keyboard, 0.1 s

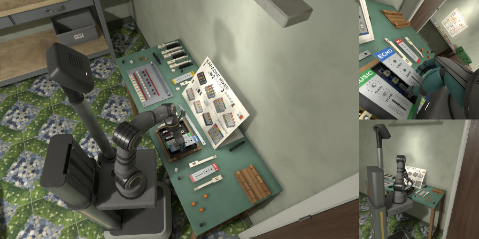R 14 1149 534, 0 100 0, 42 0 -91, 36, tips 13 14 105, 20 63 105, 5 63 105. Base. Camera 1247, 1 86 51, 100 -1 0

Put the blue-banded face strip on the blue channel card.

> w1 q1 x15
